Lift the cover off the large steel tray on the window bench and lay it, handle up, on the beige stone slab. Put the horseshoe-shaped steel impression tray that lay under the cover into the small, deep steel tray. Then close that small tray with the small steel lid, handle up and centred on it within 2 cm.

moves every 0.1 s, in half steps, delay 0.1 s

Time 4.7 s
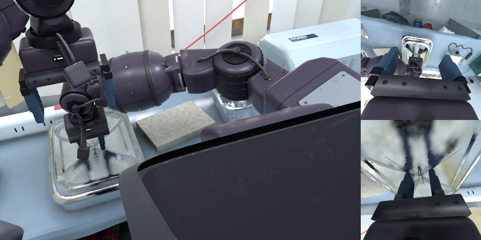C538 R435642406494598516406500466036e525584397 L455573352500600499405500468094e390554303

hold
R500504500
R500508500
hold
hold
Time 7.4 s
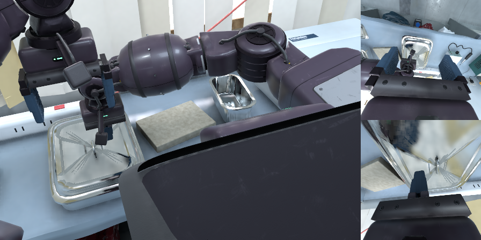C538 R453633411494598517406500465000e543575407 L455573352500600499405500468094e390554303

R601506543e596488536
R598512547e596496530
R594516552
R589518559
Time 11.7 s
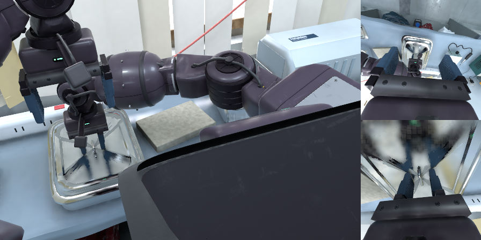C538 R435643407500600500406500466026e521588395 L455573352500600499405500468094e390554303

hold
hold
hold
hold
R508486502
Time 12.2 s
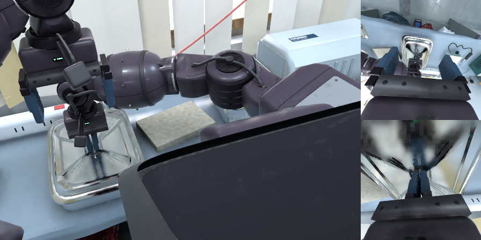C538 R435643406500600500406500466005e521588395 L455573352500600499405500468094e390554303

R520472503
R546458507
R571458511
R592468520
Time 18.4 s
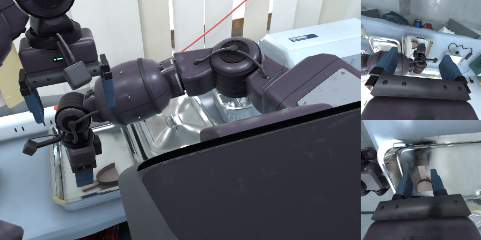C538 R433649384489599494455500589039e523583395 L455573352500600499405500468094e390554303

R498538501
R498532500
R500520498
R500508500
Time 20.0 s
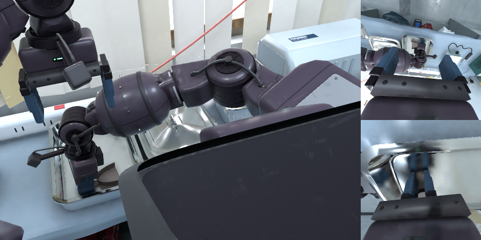C538 R432655384489599494455500589016e522587395 L455573352500600499405500468094e390554303

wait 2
R500484500
R500462500
R500430500500498500500e505454495
R502414500500492500500
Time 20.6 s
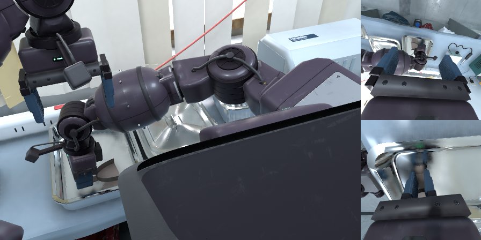C538 R432648384489599494454500589016e522583395 L455573352500600499405500468094e390554303

R518410513500480500500
R539424526500470500500
R565454547500468500500
R583480555500468500500
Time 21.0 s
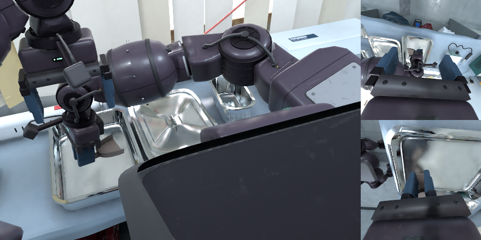C538 R440633389490599493439499579016e531574399 L455573352500600499405500468094e390553303

R592498562500468498500
R593500564500470498500
R592500564500470498500
R592498564500470500500e587498533
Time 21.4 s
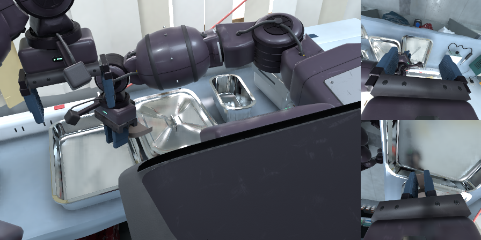C538 R458632402492599491423499564016e549574409 L455573352500600499405500468094e390554302

R592498564500470498500e586498527
R593498564500470498500e585502523
R592498562499468498500e584506518
R594498562498468500500e583506516
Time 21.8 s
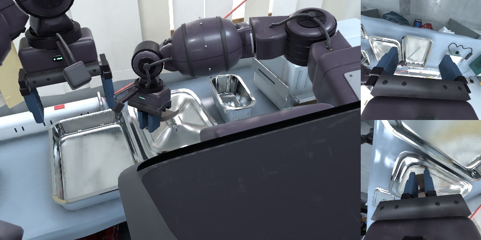C538 R480631417495599489410500543016e567575414 L455573352500600499405500468094e390553302

R592498564500470500500e580506511
R592500564500470498500e577506506
R592498564500470498500e571506503
R593498564500470498500e570506501
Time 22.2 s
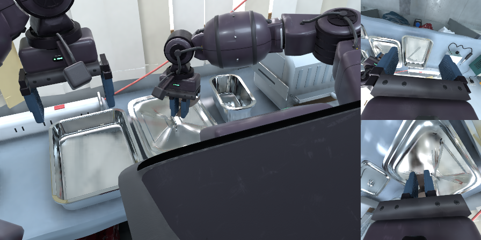C538 R496631428497599488403500525016e583576416 L455573352500600499405500468094e390554303

R593500564500470498500e568506498
R593500564500470500500e565506495
R592496564500470500500
R592496564502470500500
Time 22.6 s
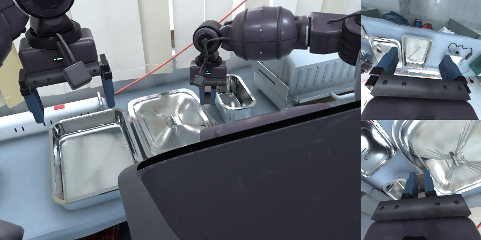C538 R515631442499599487400499503016e597577415 L455573352500600499405500468094e390554303

R586500560500470498500
R579500556500472498500
R560498541500480498500
R543496527502486500500
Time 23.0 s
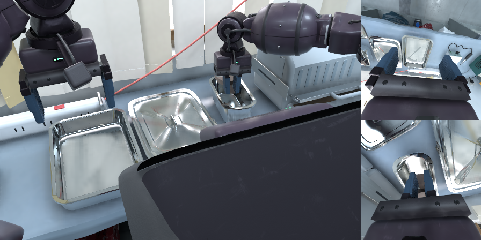C538 R531631453502599487401500484016e606579414 L455573352500600499405500468094e390554303

R519498513
R507502506
R500502502500500498500
R500500500
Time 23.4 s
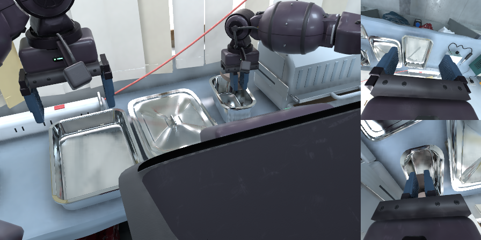C538 R534631455502599488402500481016e607580413 L455573352500600499405500468094e390554303

R498502500
R496514501500498500500e496500501
R493530504e491506504
R493546504498498500500
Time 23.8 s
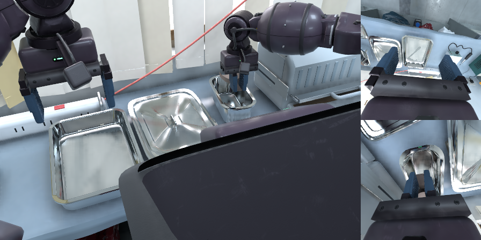C538 R533633455502599488402500480016e606580414 L455573352500600499405500468094e390554303

R495556503496498499500
R498562500494498499500
R500558500494500499500
R500550498496500499500
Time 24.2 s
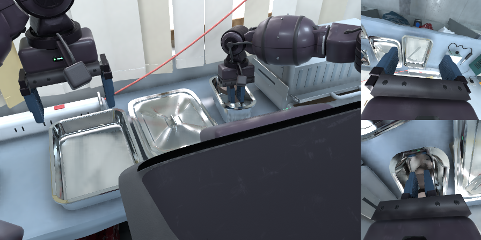C538 R532645456504599484402500480016e603586415 L455573352500600499405500468094e390554303

R500540500498500501500
R500530500498500501500
R502526500498500500500
R500516500
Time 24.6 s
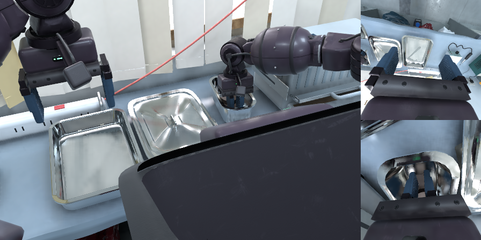C538 R532652456503598483402500479016e603589416 L455573352500600499405500468094e390554303

hold
R500504500498500500500
R502504500
hold
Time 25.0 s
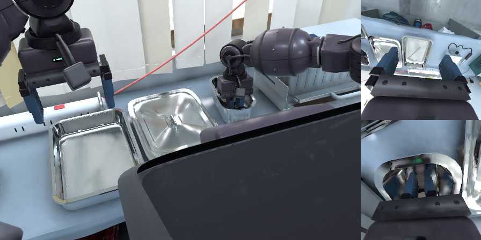C538 R532653455504598482402500479016e602590416 L455573352500600499405500468094e390554303

hold
R501502502
R501500502500500500517
hold
R501500502
hold
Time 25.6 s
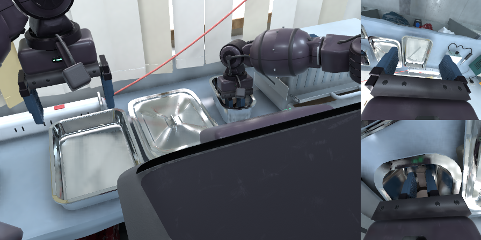C538 R532653455503598482402500479034e602590416 L455573352500600499405500468094e390554303

R501496502
R501482502
R501462504504500501500e505472495
R500434502508500502500
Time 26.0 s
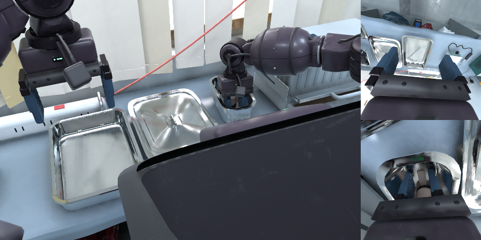C538 R533649456503598483402500479033e603588416 L455573352500600499405500468094e390554303

R500414500510506502500
R500418500508524500500
R501436496506544499503
R509458482504554501500
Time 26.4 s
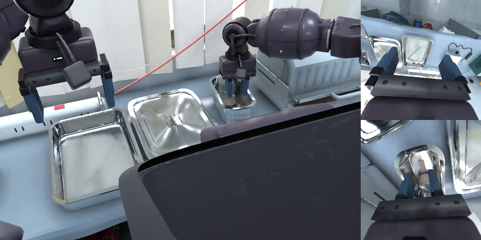C538 R533633456501599489400500495033e606580413 L455573352500600499405500468094e390554303

R517474465504556501500e542474481
R526490451504556499500
R526500443504556499500
R529508439502556499500
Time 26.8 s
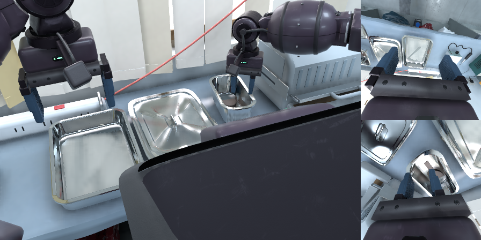C538 R537630446498600493406500535036e616576409 L455573352500600499405500468094e390553302

R531506442502556499500
R531506442502556499500
R531508442502556499503e544486474
R531514442503556497500
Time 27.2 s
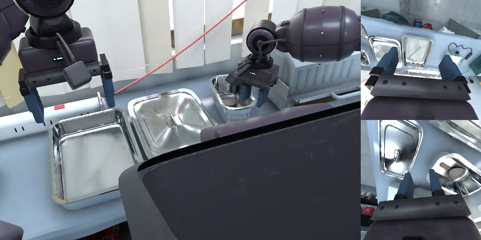C538 R544631434497600497427500568036e626574404 L455573352500600499405500468094e390554303

R530516444503554497500
R528518445501552496500
R524518450501548496500
R517516463500538498500
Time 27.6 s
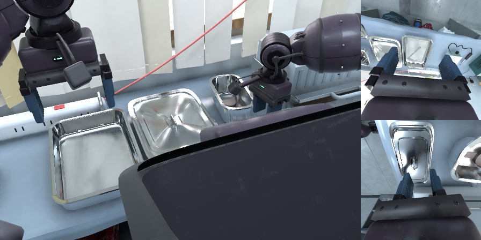C538 R550635423499600500457500590039e633573400 L455573352500600499405500468094e390554303

R514512477500524498500
R507508487498512500500
hold
R500500500
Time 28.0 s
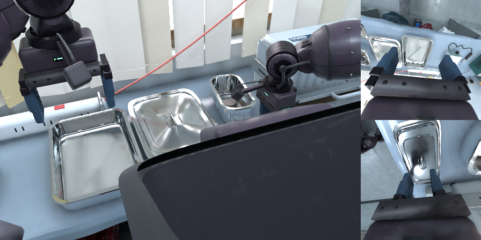C538 R551636420500600500468500595039e635573398 L455573352500600499405500468094e390554303

hold
R500502500
R502516500
R503534503500500498497
R505556505500502498500e494512509
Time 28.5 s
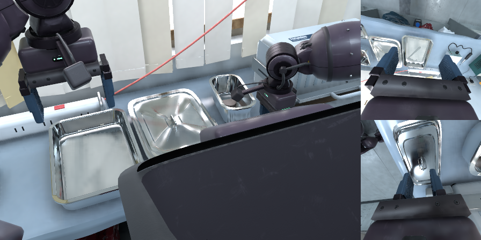C538 R552640420500600500468500595039e635575399 L455573352500600499405500468094e390554303

R505566505500502500500e496518509
R505560503e494516509
R504548501
R500538500
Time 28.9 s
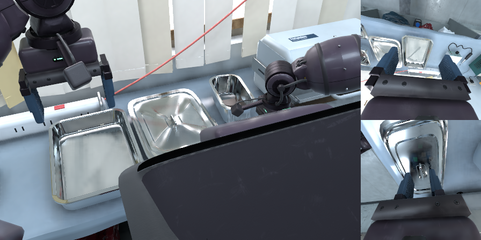C538 R553652421500600500469500595036e633578401 L455573352500600499405500468094e390554303

R500532500
R502520500
hold
hold
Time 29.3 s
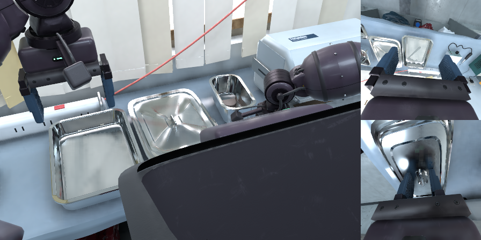C538 R553655421500600500469500595037e633579402 L455573352500600499405500468094e390554303

hold
R500500502
R500496502500500500463
hold
hold
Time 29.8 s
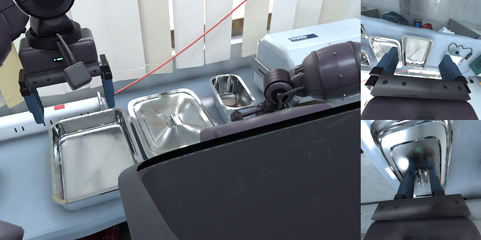C538 R553655421500600500469501595036e633579402 L455573352500600499405500468094e390554303

R500498498
hold
hold
hold
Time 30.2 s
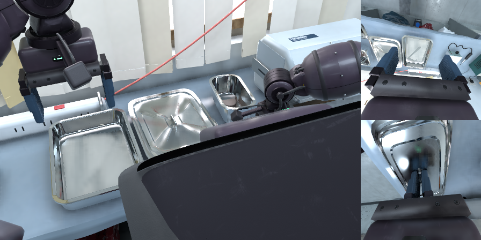C538 R553655421500600500469500595005e633579401 L455573352500600499405500468094e390554303

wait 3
R498482500
R494460499
R486430497502498500500
R481410495502490500500
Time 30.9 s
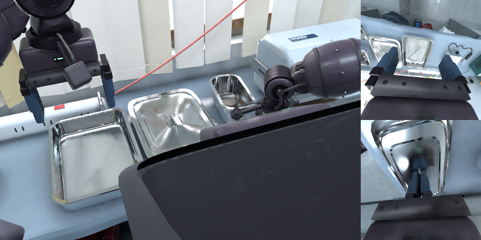C538 R552650421500600500469500595005e633577401 L455573352500600499405500468094e390554303

R480408499500470500500e491464494
R479422509498452500500
R473448533500444500500
R467474558500442500500
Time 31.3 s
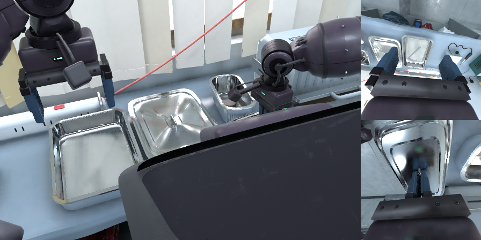C538 R548632422500600500446500584005e631571400 L455573352500600499405500468094e390554303

R464492573500442500500
R460496579500440500500
R464498582502440500500e443506529
R466498582502440499500
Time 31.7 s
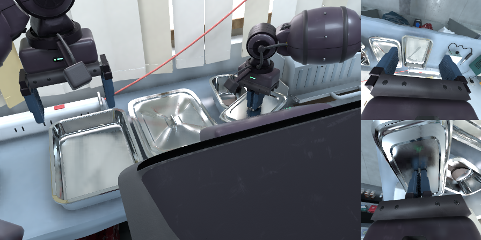C538 R539630438500600499414500550005e620573407 L455573352500600499405500468094e390554303

R470500579502442499500
R473500576502442500500
R480500575502442500500
R482500572502442500500
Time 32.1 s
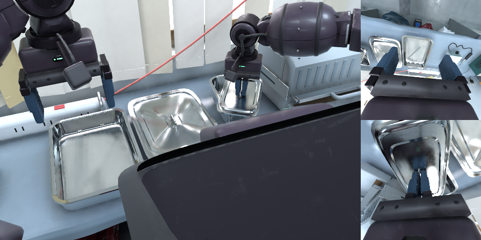C538 R534630452500600499401500516005e610577412 L455573352500600499405500468094e390554303

R485502562502448500500
R488508549500458498500
R494518532500474498500
R496526517
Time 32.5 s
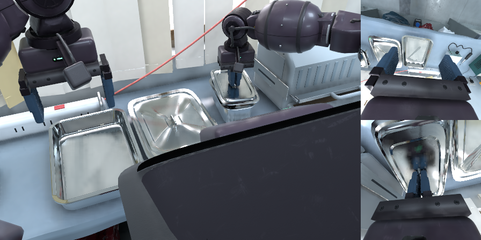C538 R531631464500600499402500482005e602580414 L455573352500600499405500468094e390554303

R498532508502498500500e495508503
R500530502
R500518500
hold
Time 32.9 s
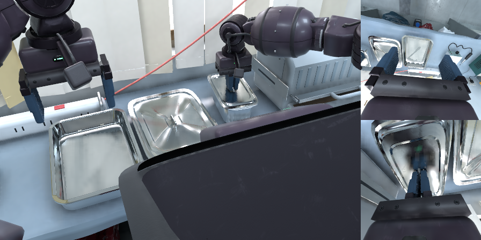C538 R530637466500600500402500480005e602582415 L455573352500600499405500468094e390554303

hold
hold
R500502500
R500500500500500500516
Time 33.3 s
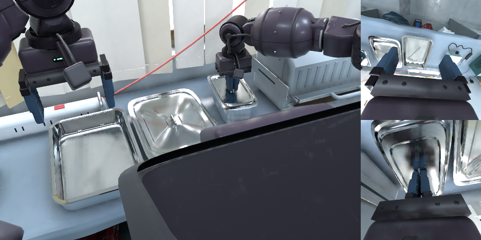C538 R530637465500600500402500480005e601582415 L455573352500600499405500468094e390554303

R500498500
hold
hold
R502496499500500500503
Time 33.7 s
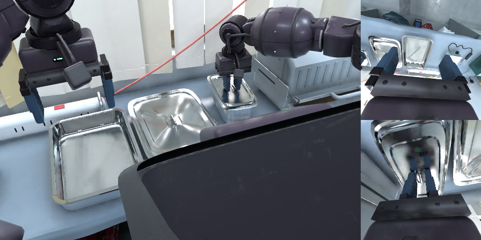C538 R530637466500600500402500480021e602582415 L455573352500600499405500468094e390554303

R502486500
R500468500500500500505
R501442494
R504424483500500500515
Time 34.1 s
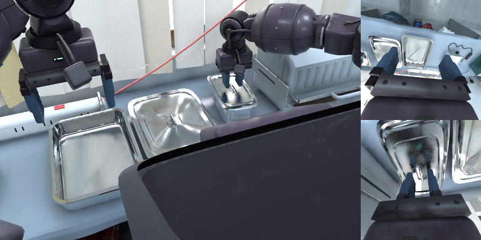C538 R531630465500600500402500479029e602579414 L455573352500600499405500468094e390554303

R513422462
R521430441500500500512
R525442432e552462474
R522452433498500500504
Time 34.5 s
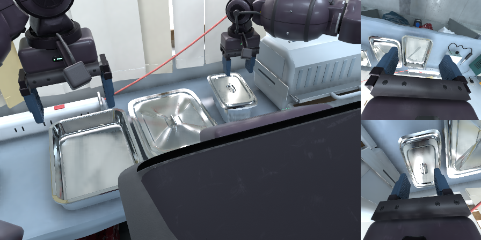C538 R534616455500600501402500479055e610572410 L455573352500600499405500468094e390554303

R517466447
R513480464
R508492483
R501496494
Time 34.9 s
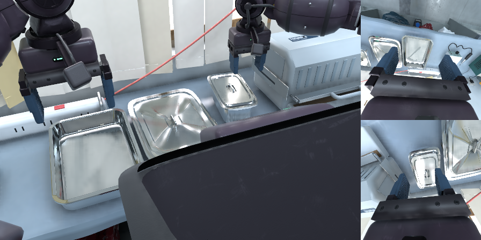C538 R537611447500600500402500479059e616569407 L455573352500600499405500468094e390554303

hold
hold
hold
hold
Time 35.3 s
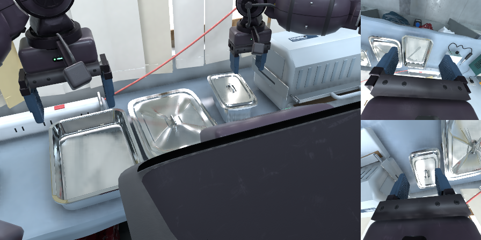C538 R537610447500600500402500479059e616569407 L455573352500600499405500468094e390554303

R500500500
hold
hold
hold
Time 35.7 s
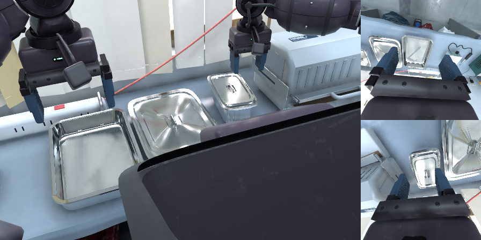C538 R537610447500600500402500479059e616569407 L455573352500600499405500468094e390554303

hold
hold
hold
hold
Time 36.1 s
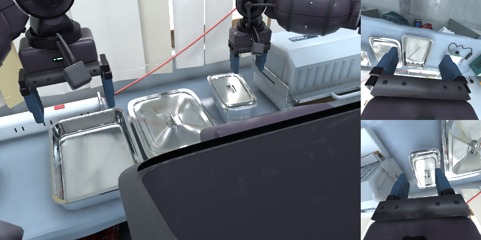C538 R537610447500600500402500479059e616569407 L455573352500600499405500468094e390554303

done
